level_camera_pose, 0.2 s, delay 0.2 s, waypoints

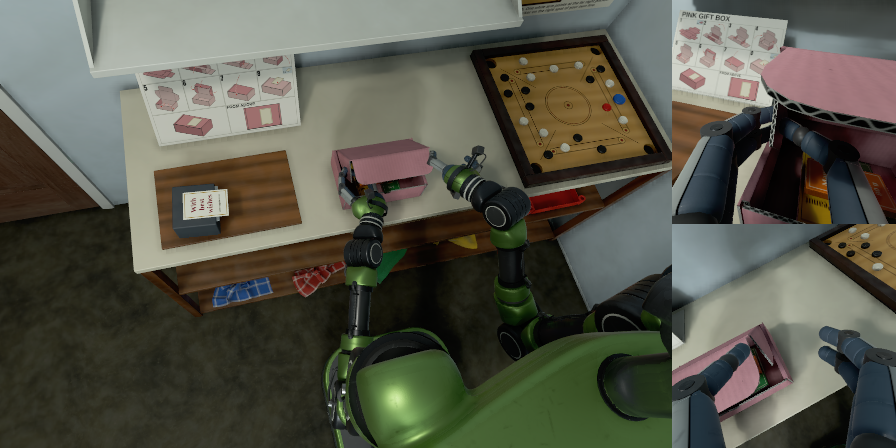R 374 934 556, 4 61 79, 98 14 -15, 73, tips 0 -45 145, 12 44 146, -12 44 147. L 130 1020 554, -41 8 91, 91 -2 41, 0, tips 0 2 140, 12 -12 145, -12 -12 145. Base. Camera 1900, 8 93 37, 100 -9 0
R594733389504561579598514485073t500500500i500500500m500500500 L532755389459508591591498541000t500500500i500500500m500500500 B500500500

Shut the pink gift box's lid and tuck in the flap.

R584731390510578562596510472086t500492500i500507500m500507500 L533756389459509591591499541000t500486491i500515494m500514493 B500499500
